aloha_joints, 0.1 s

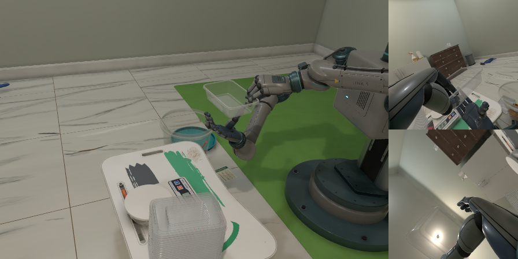R joints 61 14 85 63 118 -97 -6, 621 9 507, -2 5 100, 95 30 0, 93, tips 15 -27 115, 21 119 109, 4 121 113, -12 122 109, -29 116 87. L joints 144 50 49 127 39 46 -91, 554 51 567, 38 -36 -85, -91 5 -42, 0, tips 16 -42 121, 21 -57 122, 5 -50 123, -12 -51 119, -27 -70 107. Torso joints 247. Camera 902 923 1002, -16 -84 -52, -99 15 6
[2.506, 0.870, 0.857, 2.208, 0.687, 0.797, -1.584, 0.00, 0.016, -0.042, 0.121, 0.021, -0.057, 0.122, 0.005, -0.050, 0.123, -0.012, -0.051, 0.119, -0.027, -0.070, 0.107, 1.056, 0.247, 1.483, 1.096, 2.052, -1.698, -0.103, 1.00, 0.015, -0.027, 0.115, 0.021, 0.119, 0.109, 0.004, 0.121, 0.113, -0.012, 0.122, 0.109, -0.029, 0.116, 0.087, 0.247]

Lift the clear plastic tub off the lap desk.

[2.506, 0.872, 0.857, 2.209, 0.685, 0.796, -1.582, 0.00, 0.014, -0.052, 0.117, 0.021, -0.052, 0.120, 0.005, -0.045, 0.120, -0.012, -0.051, 0.119, -0.027, -0.070, 0.107, 1.036, 0.207, 1.512, 1.080, 2.069, -1.712, -0.096, 1.00, 0.015, -0.027, 0.115, 0.021, 0.120, 0.109, 0.004, 0.122, 0.112, -0.012, 0.122, 0.109, -0.029, 0.116, 0.087, 0.247]
